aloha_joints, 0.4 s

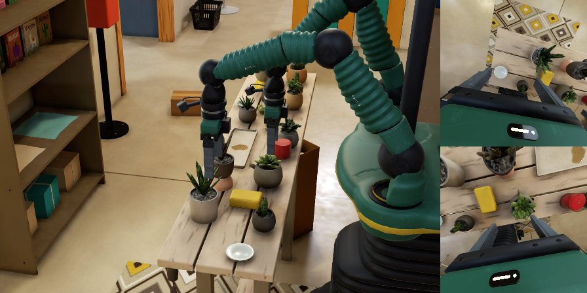R joints 5 17 8 124 -4 39 5, 407 -191 175, -1 -1 -100, 0 -100 1, 86. L joints -9 30 0 85 0 65 9, 538 117 261, 0 0 -100, 0 -100 0, 110. Torso joints 745. Base. Camera 253 1515 1065, 17 -87 -47, -98 -19 0
[-0.161, 0.522, 0.007, 1.482, -0.001, 1.135, 0.165, 1.00, 0.096, 0.303, 0.132, 2.164, -0.070, 0.686, 0.088, 0.78, 0.745, 0.000, 0.000, 0.000]

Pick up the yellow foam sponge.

[0.019, 0.519, -0.027, 1.487, 0.014, 1.136, -0.049, 1.00, -0.084, 0.527, 0.140, 1.943, -0.106, 0.682, 0.306, 0.79, 0.745, 0.000, 0.000, 0.000]
